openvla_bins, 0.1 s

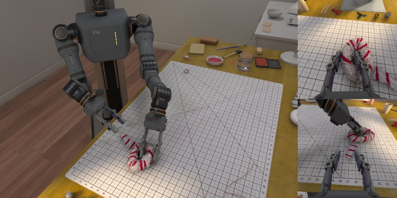R -128 104 963, 77 63 2, -43 56 -71, 44. L 0 204 879, -21 96 -16, -95 -16 27, 38. Camera 730, -4 -79 -61

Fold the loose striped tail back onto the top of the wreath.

128 128 128 128 128 128 105 128 128 128 128 128 128 79
